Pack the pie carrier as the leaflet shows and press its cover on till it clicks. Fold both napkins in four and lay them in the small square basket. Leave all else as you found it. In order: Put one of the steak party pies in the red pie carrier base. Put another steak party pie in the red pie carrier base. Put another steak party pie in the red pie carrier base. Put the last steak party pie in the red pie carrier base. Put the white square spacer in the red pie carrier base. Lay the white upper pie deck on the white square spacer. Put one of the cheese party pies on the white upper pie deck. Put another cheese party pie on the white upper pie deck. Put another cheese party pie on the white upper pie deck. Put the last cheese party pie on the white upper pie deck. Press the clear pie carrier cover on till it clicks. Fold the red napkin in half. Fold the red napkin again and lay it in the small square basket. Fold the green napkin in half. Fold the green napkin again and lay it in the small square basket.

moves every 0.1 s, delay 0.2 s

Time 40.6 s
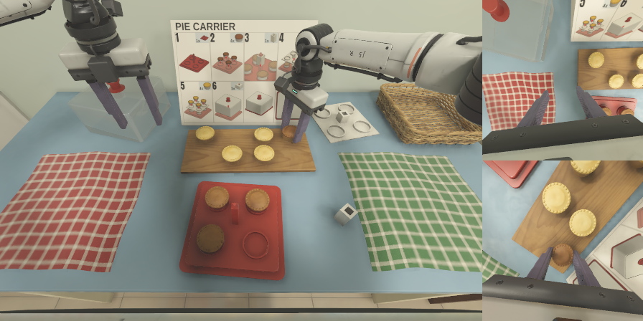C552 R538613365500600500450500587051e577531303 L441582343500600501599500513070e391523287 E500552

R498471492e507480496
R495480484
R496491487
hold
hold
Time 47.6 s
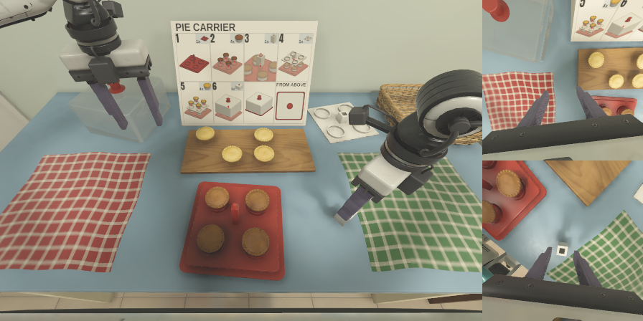C552 R560604299500600499581501559055e625517266 L441583343500600501599500513070e391523287 E500552

R499507500500500500496
R499514500500500500490
R500518500
R500518500501500500487
R500515500e500510503
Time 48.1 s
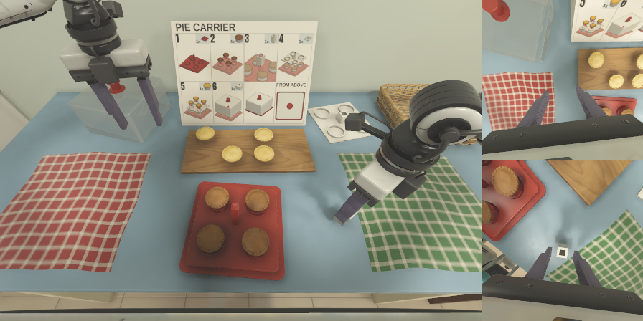C552 R560608299500600499581501559055e624518267 L441583343500600501599500513070e391523287 E500552

R500511499e501509501
R500506500500500500500e502506500
hold
hold
hold
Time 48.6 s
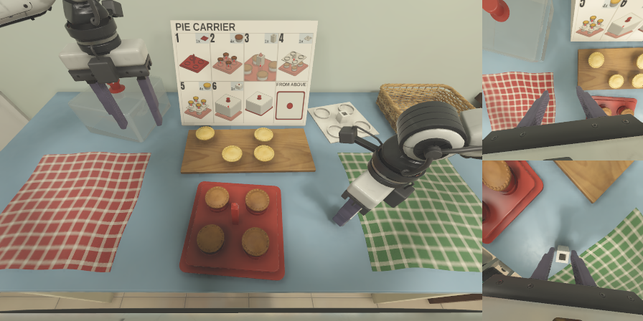C552 R560614299500600500581500559042e624522268 L441582343500600501599500513070e390523287 E500552

R500500500500500500496
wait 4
R500500500500500500496
hold
R500500500500500500496
hold
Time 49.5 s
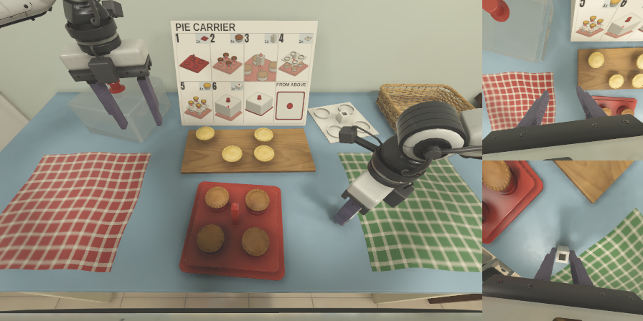C552 R560614299500600500581500559034e624522268 L441583343500600501599500513070e391523287 E500552

R500500500500500500496
hold
R500500500500500500496
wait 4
R500491500
R500481500
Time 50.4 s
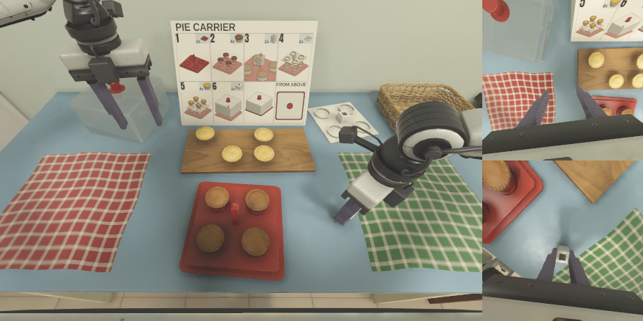C552 R560614299500600500581500559028e624522268 L441583343500600501599500513070e391523287 E500552

R500471500
R499465500
R492461499
R483461499499501500500e489479507
R476469499499507499500
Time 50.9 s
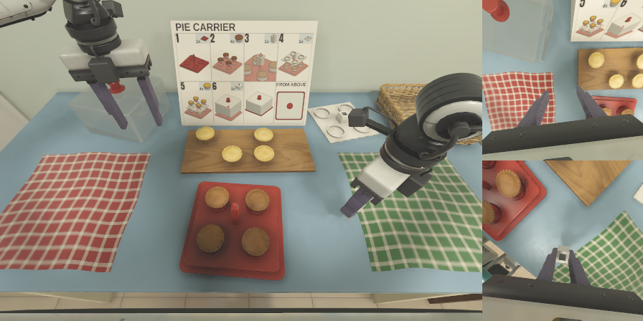C552 R560603299500600500581500559028e625519265 L441583343500600501599500513070e390523287 E500552

R472479499500514500500
R465486498500517500500
R459489498500518501500
R456491498500518501500e464479525
R457492498500517500500
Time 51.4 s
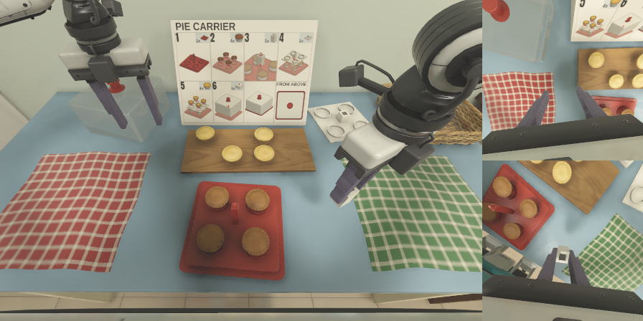C552 R546587298500600500590500544028e616508273 L441582343500600501599500513070e390523287 E500552

R457493498500516500500
R456495498500515501500
R455497498500513501500
R453497497500511501500
R455499497500510501500e457490511
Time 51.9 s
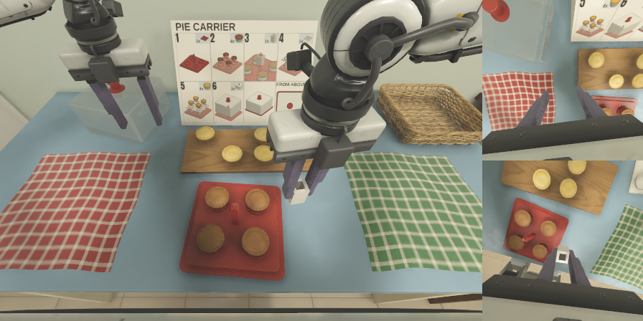C552 R523583297501600500599499513028e594498286 L441582343500600501599500513070e391523287 E500552

R460500498500509501500
R468500498501508501500
R476501499501506501500
R486505500
R494509500
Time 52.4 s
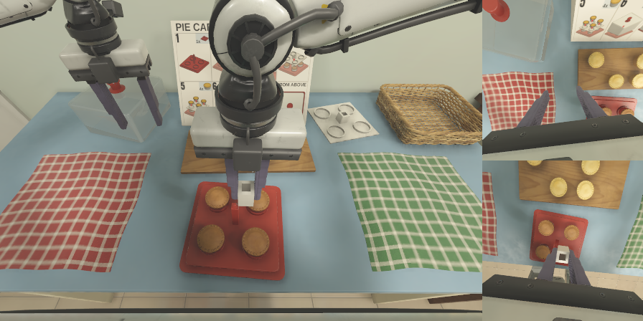C552 R500583296500600500600500495028e572494292 L441583343500600501599500513070e391523287 E500552

R498507500
hold
hold
R501504500
R500509500
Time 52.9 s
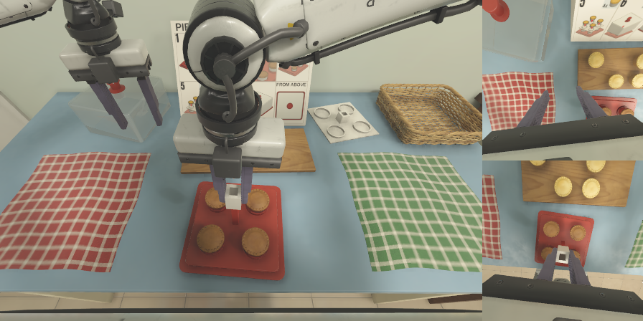C552 R496586296500600500600500492028e568495293 L441583343500600501599500513070e391523287 E500552

R500511500
R500511500
R500511500
R500513500
R500515500500501500500
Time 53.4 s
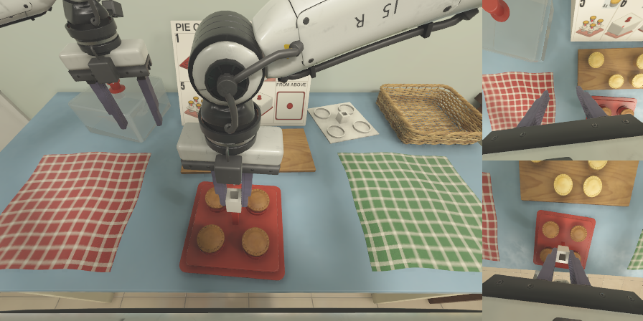C552 R496590296500600500600500492028e567496294 L441582343500600501599500513070e390523287 E500552

R500509500
R501505500500500500500
hold
hold
hold
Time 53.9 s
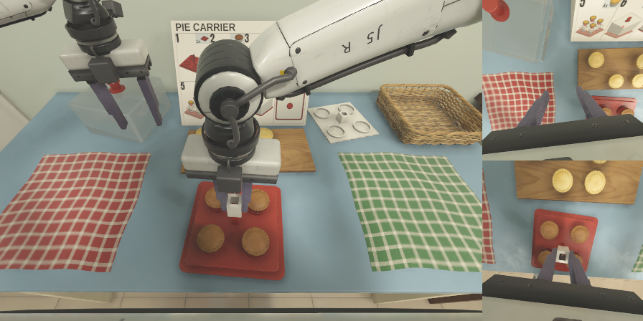C552 R496595296500600500600500492028e566499296 L441583343500600501599500513070e390523287 E500552

R500506500
R500514500
R499518500
R500519500
R500519500
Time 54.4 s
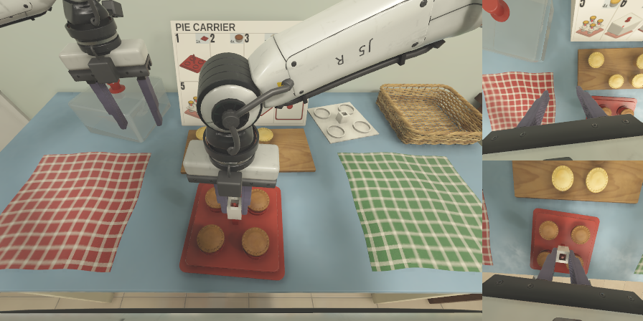C552 R496599296500600500600500492028e565500296 L441583343500600501599500513070e390523287 E500552

R500517500
R500514500
R500510500
R500507500
R500506500
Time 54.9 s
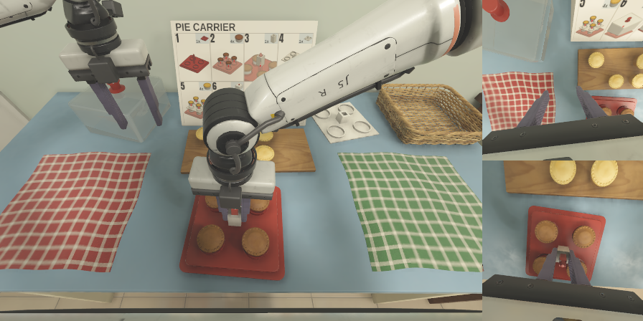C552 R496608296500600500600500492028e562505299 L441583343500600501599500513070e391523287 E500552

R500506500
R500505500
R500503500
hold
hold
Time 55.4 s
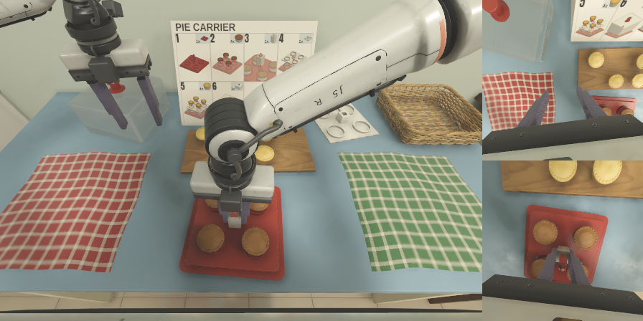C552 R496611296500600500600500492028e562506299 L441582343500600501599500513070e390523287 E500552

R500502500499500500519
R500501500
hold
R500501500500500500500
hold
hold
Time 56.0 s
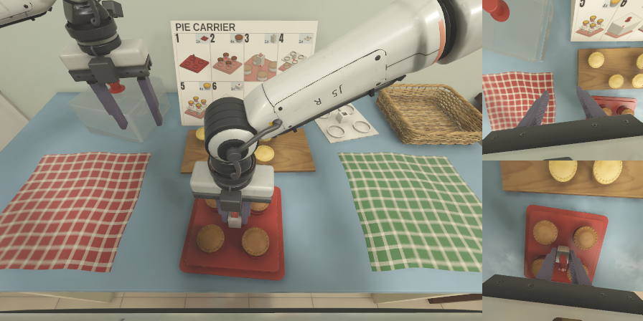C552 R496611296500600500600500492042e562506299 L441583343500600501599500513070e390523287 E500552

hold
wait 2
R500490500
R500479500
R500470500
R501463500
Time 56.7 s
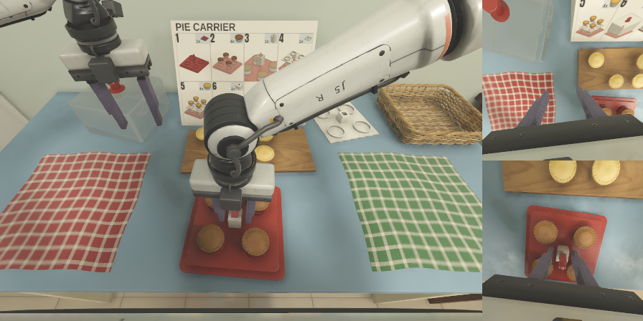C552 R496608296500600500600500492047e562506299 L441583343500600501599500513070e391523287 E500552

R502456502
R506456505
R519469514502498500500e524487489
R532485525503496500500e533495490
R540496530504495500500
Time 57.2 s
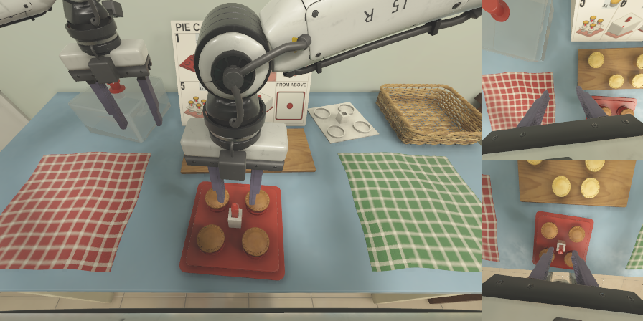C552 R498587298499600501600501492047e569497294 L441583343500600501599499513070e391523287 E500552

R541501531504495500500
R541502531504495500500
R541502531504495500500
R541501531504496499500
R541501531504496499500
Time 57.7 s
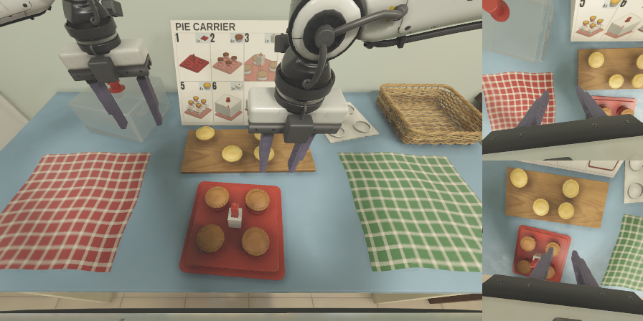C552 R520585314498600508600502502047e589498289 L441582343501600501599499513070e391523287 E500552

R541501531504495500500e528509486
R541502531505495500500e526509485
R540501531505496500500e523510486
R540501531504496500500e520511488
R541501532504495500500
